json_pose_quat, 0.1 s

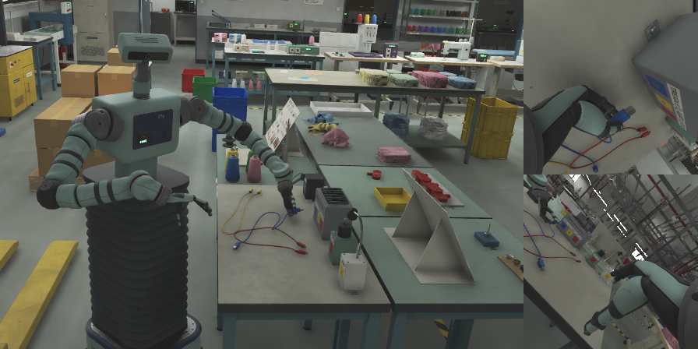R 502 -171 198, 29 30 -91, 58 70 42, 81, tips 13 -10 103, 18 89 104, 3 90 105. L 497 389 52, 78 -62 0, -1 0 100, 8, tips 12 -28 105, 18 -48 106, 4 -48 106. Base. Camera 1606 -1220 914, -59 73 -34, 77 64 5
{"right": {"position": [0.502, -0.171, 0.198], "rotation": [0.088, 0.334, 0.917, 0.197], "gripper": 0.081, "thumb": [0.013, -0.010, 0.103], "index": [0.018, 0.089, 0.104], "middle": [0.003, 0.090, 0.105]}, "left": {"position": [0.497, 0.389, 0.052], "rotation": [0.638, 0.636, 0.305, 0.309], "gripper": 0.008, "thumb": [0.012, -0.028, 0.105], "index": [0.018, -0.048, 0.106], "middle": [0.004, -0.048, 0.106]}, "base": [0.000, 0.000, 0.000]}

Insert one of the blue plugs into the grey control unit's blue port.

{"left": {"position": [0.503, 0.393, 0.047], "rotation": [0.636, 0.637, 0.306, 0.310], "gripper": 0.000, "thumb": [0.013, -0.033, 0.103], "index": [0.017, -0.044, 0.104], "middle": [0.004, -0.046, 0.105]}}
